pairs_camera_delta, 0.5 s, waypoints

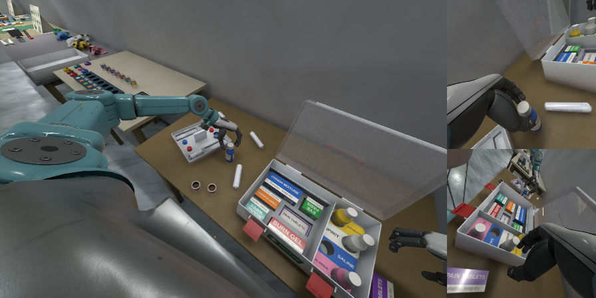R 433 255 342, 3 67 74, -50 -63 60, 44, tips 15 17 125, 21 76 125, 4 76 126. L 30 -15 644, 11 83 54, -93 28 -23, 43, tips 15 -18 124, 21 -75 125, 4 -76 125. Base. Camera 593, 0 -64 -77

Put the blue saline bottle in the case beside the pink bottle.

R: position x=-1 y=+93 z=+12 rotation rx=+1.6 ry=-14.9 rz=-15.0 grip=-1 thumb thumb_x=+0 thumb_y=+0 thumb_z=+0 index index_x=+0 index_y=-1 index_z=+0 middle middle_x=+0 middle_y=+0 middle_z=+0 | L: position x=+0 y=+0 z=+0 grip=+1 thumb thumb_x=+0 thumb_y=+1 thumb_z=+0 index index_x=+0 index_y=+0 index_z=+0 middle middle_x=-1 middle_y=+1 middle_z=+0 | base forward=+0 left=+0 turn_left=+0.0
